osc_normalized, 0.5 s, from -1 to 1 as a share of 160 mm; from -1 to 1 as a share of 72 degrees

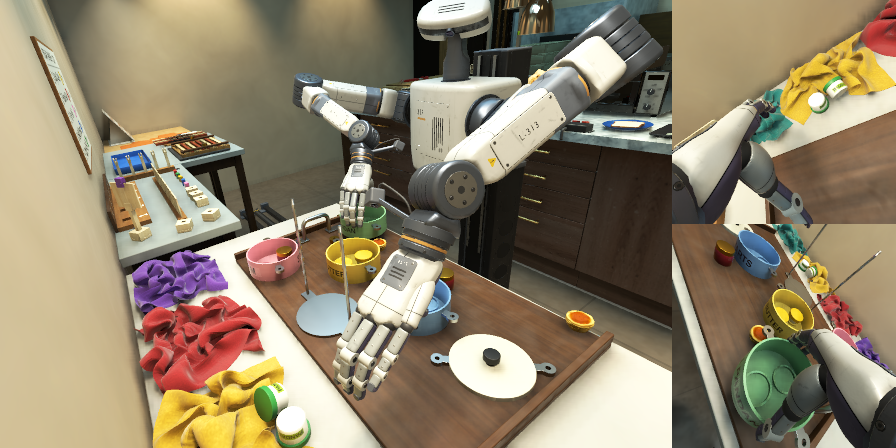R 385 50 75, 1 2 -100, 66 75 3, 96, tips 16 -22 118, 21 115 120, 4 115 121, -13 111 119, -28 105 102. L 602 551 126, 0 0 -100, -94 -34 0, 96, tips 15 33 109, 21 -127 110, 4 -128 111, -13 -128 107, -30 -123 86. Base. Camera 768 867 488, -31 -85 -43, -92 38 -10

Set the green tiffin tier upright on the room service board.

[0.000, -0.005, -0.101, 0.011, -0.005, 0.000, -1.00, 0.000, 0.000, 0.000, 0.000, 0.000, 0.000, 0.000, 0.000, 0.000, 0.000, 0.000, 0.000, 0.000, 0.000, 0.000, -0.003, 0.000, 0.000, 0.000, 0.000, 0.000, -1.00, 0.000, 0.000, 0.000, 0.000, 0.000, 0.000, 0.000, 0.000, 0.000, 0.000, 0.000, 0.000, 0.000, 0.000, 0.000, 0.000, 0.000, 0.000]
